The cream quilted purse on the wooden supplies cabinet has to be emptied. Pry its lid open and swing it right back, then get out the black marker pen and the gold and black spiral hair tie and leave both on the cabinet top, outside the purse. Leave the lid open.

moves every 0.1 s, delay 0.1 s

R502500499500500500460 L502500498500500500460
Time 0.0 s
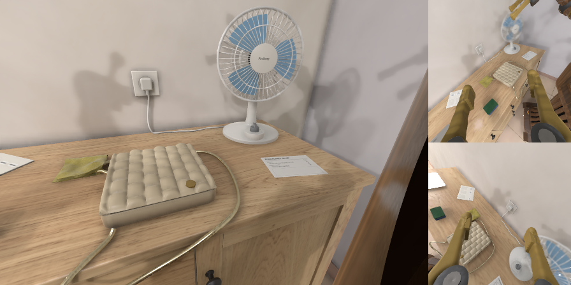C525 R495457348430553548551491586100e599469329 L430458262535547581593495463100e421431139

R501504498493504504460 L503505502500500500460
R500511497482509511460 L504516507500500501460
R499522496467517519463 L506529514500500501460
R498530495455523525500 L507540521499500501460
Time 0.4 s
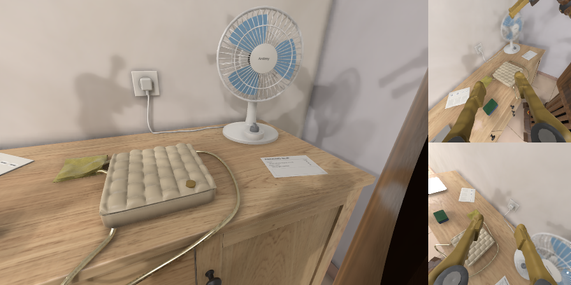C525 R494460348428553545557508582044e599471329 L430462264535547581593495463037e420431141

R498536494446528528500 L508547524499500501463
R498538493441530529500 L509551526499501501500
R498540493438532528500 L509553526
R499540492437532526500 L509553526500501501500
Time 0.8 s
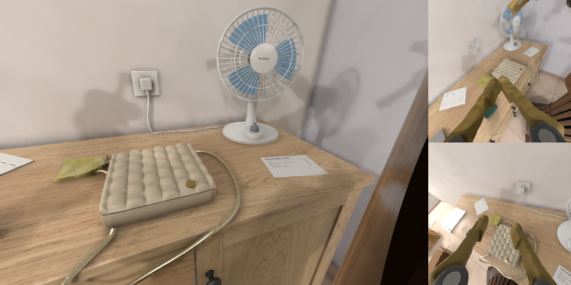C525 R493472346424555535565565539044e602480327 L432477272535548580592496462000e415432151

R500540493436533524500 L510553526500500502500
R501539493436533522500e505511495 L510553526499500502500
R501539493435533519500e506506495 L510552526
R502539493434533517500e505505495 L510552527
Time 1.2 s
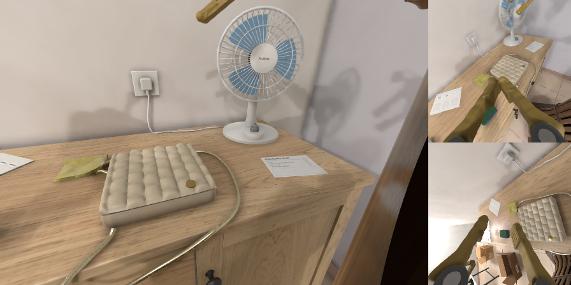C525 R492484344421556524547581465044e605489324 L435494281535549580592497462000e409437165

R503540492434533514500 L509553527500501501500
R504540493434534512500 L509553527500501502500
R506540493433534510500 L509553527
R507539493433534508500 L509552526499500502500
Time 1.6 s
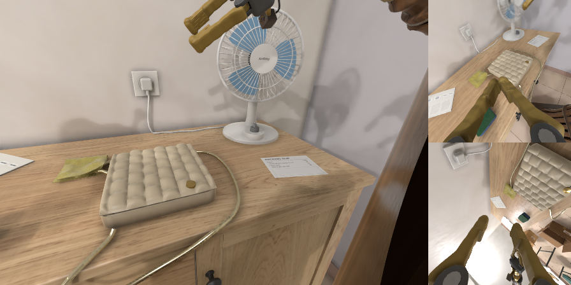C525 R493497343419558512513538408044e609495319 L437511290535550579592498461000e405447179

R508539492433534505500 L509552526
R509539493433534503500 L510552526
R510540493433534500500 L510552527500500501500
R511540493433535498500 L510553527500501502500
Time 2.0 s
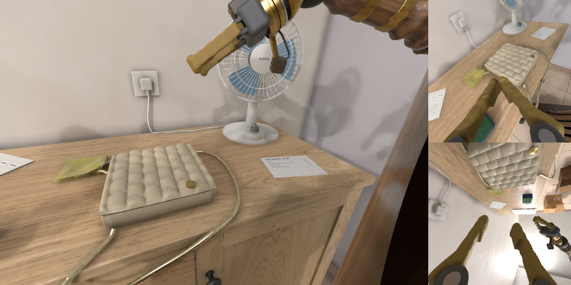C525 R495510341419558500477468408044e612499315 L439528298534551579592498461000e403459191

R512539492433535496500 L510552527
R513539492433535494500 L509552526499501502500
R514539492434534491500 L509547524
R515540492434534489500e495490510 L508540520
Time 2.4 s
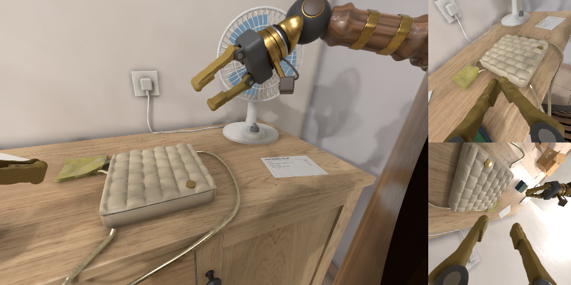C525 R498523339420558488448422465044e614500312 L442544307535553578591499460000e404473202

R516539493435534487500 L506529514
R517539492435534485500
R518539492436534482500
R518539492436534480500
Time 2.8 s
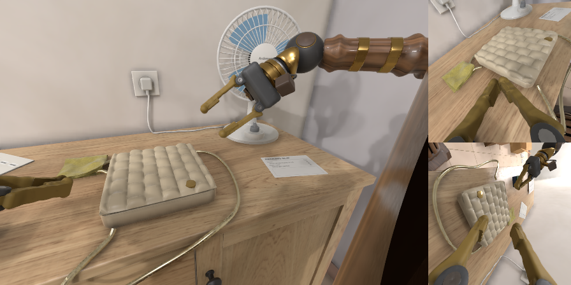C525 R503535337422558476438433541044e615499311 L443551311535553578591500460000e406480206

R518537492439533479500
R517535492443531478500
R515528493453525481500
R512520494465518485500
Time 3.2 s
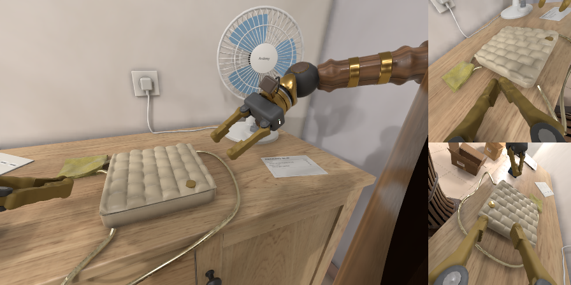C525 R508547335425557466452489587044e614495314 L443551311534553578592500460000e406480206

R508512495477512490500
R506507496486507494500
R504504496491505496500
R503502497493503497500
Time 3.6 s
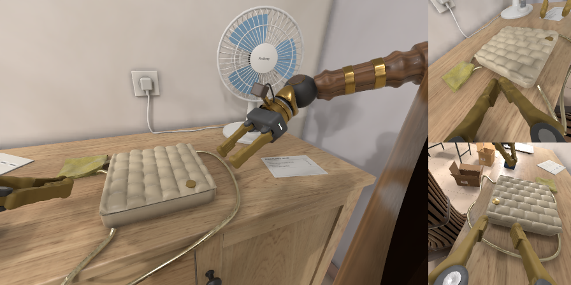C525 R510551335427556462462512592044e613493315 L443551311534553578592500460000e406480206

R503501497495502498500
hold
hold
hold
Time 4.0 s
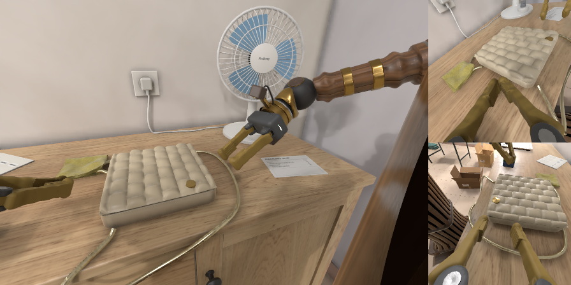C525 R510552335427556461464516592044e613493316 L443551311534553578592500460000e406480206

R501498497500500500500
hold
L502498499
L503498499
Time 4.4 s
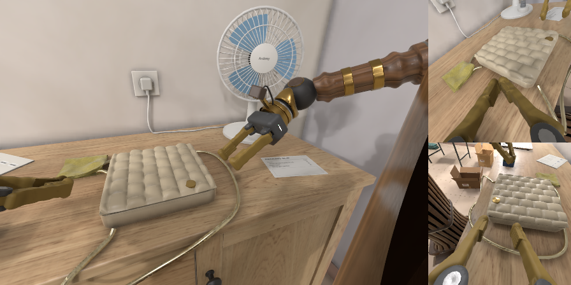C525 R510552335427557462464516592044e613493316 L443551311534553578592500460000e406480206

R502497498
hold
hold
hold
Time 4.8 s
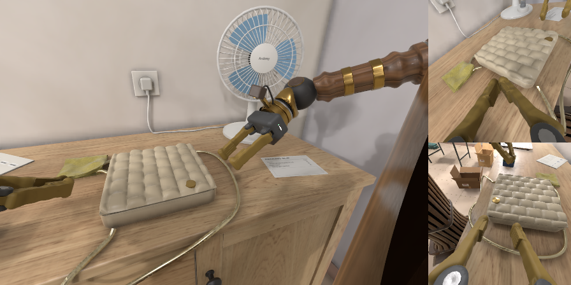C525 R510552335427557462464516592044e613493316 L443551311534553578592500460000e406480206

R498507495 L506507500
R495516493 L510516501
R492524491499499501500 L513524502
R493527492 L513525503
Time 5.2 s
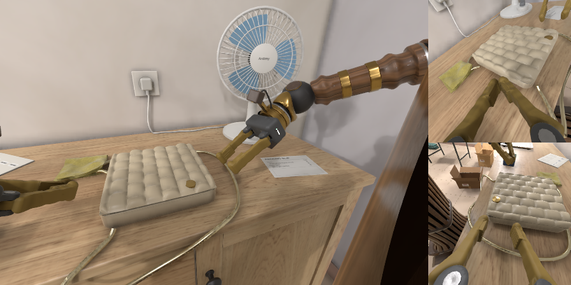C525 R508556334427556461464517592044e610491319 L445555311534553578592500460000e406483207

R497524494 L510518502
R501520497
R504515499
R504512499501501499500
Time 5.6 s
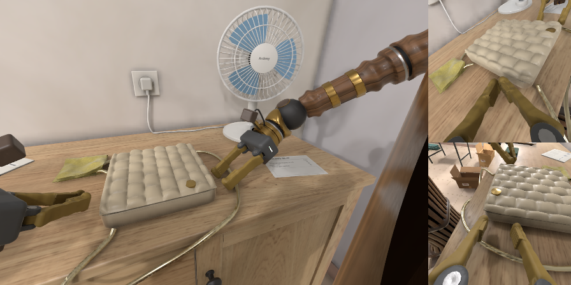C525 R506565333427555460463517591044e603487326 L447560312534553578592500460000e408488209

R505507499
hold
R505504498
hold
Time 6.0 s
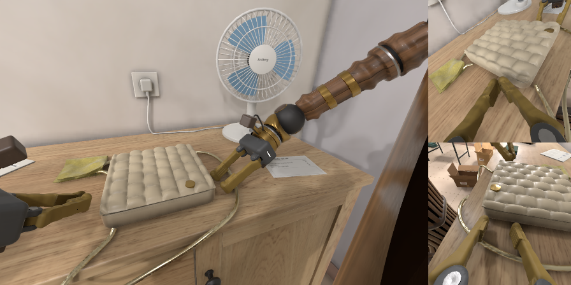C525 R506566334425555462464515592042e600486328 L447560312534553578592500460000e407488209

hold
L500500501
hold
hold
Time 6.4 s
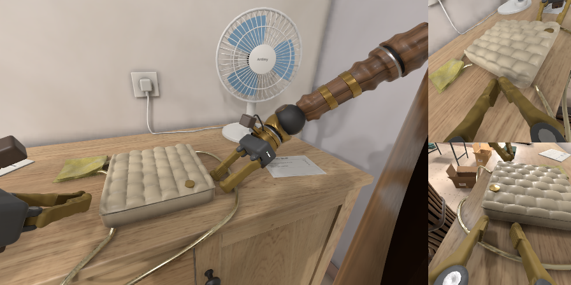C525 R505566334425555463465515592042e600486328 L447560312534553578592500460000e407488209

L499501502
L498502503
hold
hold
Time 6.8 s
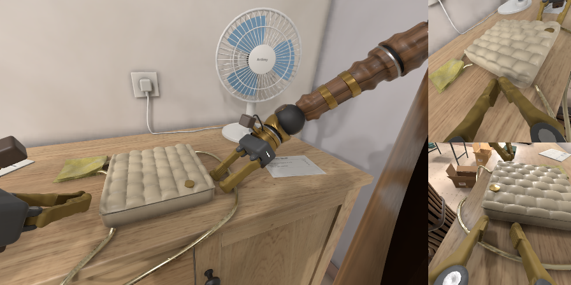C525 R505566334425555463465515593042e600486329 L446560313534553578592500460000e407489210

hold
hold
R503495497498498498500 L500504504
R501488496 L500507505
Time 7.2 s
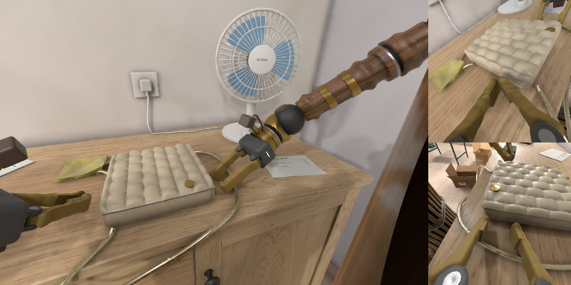C524 R499560332426555463465515592042e594481327 L440555311534553578592500460000e402484208

R498486495 L503507506
R496487494 L505504504
R499489490 L509500502
R501490492 L513498501
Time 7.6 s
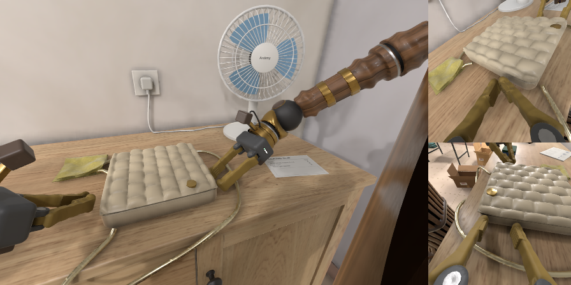C525 R504564332427556461464517592044e601485327 L448562313534553578592500460000e409490210

R498492494 L516499504
R496493494 L516499505
R495493493 L520497506
R494493492500499499500e469480519 L524496506500501500500
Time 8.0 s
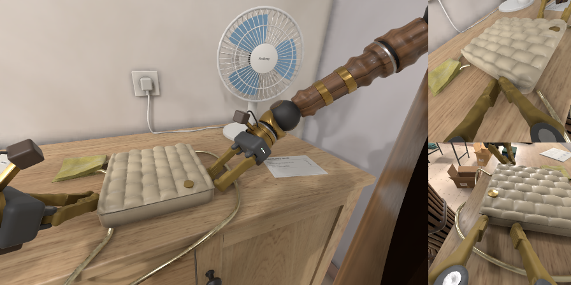C525 R503564333426556462465517592044e599484329 L449562315532553578592501462000e410490212

R494492492497499498500e465478520 L524495506
R494491492493499496500 L525494506
R494490491488499495500 L525494505
R495489491484498493500 L526493505
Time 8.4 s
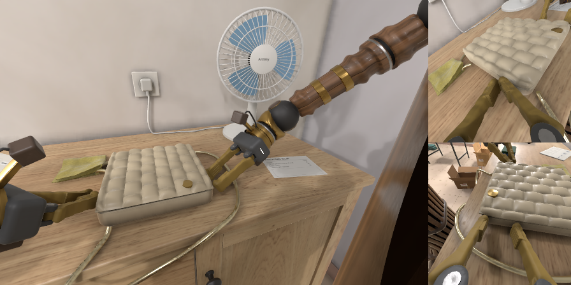C525 R502564333427556460466521592044e597482331 L448561315530553579593501464000e410488213

R495488491481498492500 L525493505
R495488492480498492503 L524493504
R497489493481498493500 L520495503
R499489494484498495500 L517497501
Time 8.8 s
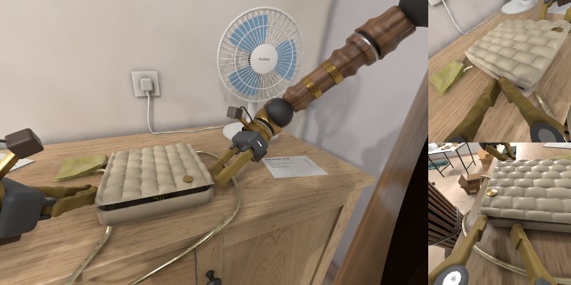C525 R503562332432553450468540586047e590477335 L449559315531553579593501463000e410485213

R498491494489499497500 L515499501
R498493495493499498497
hold
R497494495498498500508
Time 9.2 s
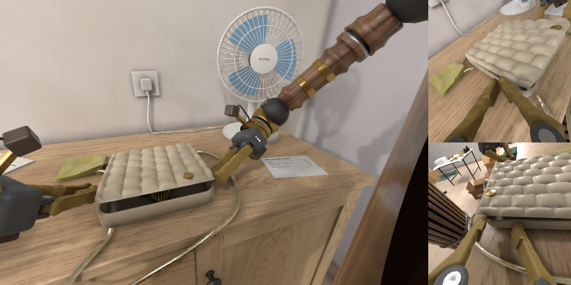C525 R503561332434551445470549582046e587476336 L449559315532553578592500462000e409486212

hold
R497494495
hold
hold
R497493495495499499500 L511496501
